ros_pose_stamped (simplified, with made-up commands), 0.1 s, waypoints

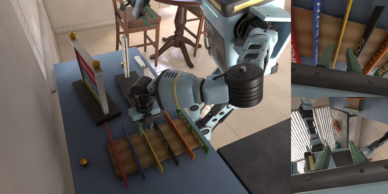R 420 -41 345, -42 82 -40, 26 -31 -91, 44. L 502 414 93, -3 10 -99, -96 -28 1, 33. Base. Camera 564 902 761, -9 -71 -70, -99 12 0
right_pose: {position: {x: 0.4200, y: -0.0411, z: 0.3449}, orientation: {x: -0.803, y: -0.232, z: 0.104, w: 0.538}}
right_gripper: {position: 0.0443}
left_pose: {position: {x: 0.5019, y: 0.4143, z: 0.0932}, orientation: {x: -0.798, y: 0.600, z: 0.044, w: 0.030}}
left_gripper: {position: 0.0325}
base: {forward: 0.0000, left: 0.0000, turn_left: 0.000}

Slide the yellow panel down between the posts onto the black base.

right_pose: {position: {x: 0.4196, y: -0.0410, z: 0.3444}, orientation: {x: -0.804, y: -0.233, z: 0.104, w: 0.537}}
left_pose: {position: {x: 0.5009, y: 0.4144, z: 0.0594}, orientation: {x: -0.798, y: 0.600, z: 0.043, w: 0.030}}
base: {forward: -0.0001, left: 0.0006, turn_left: -0.001}
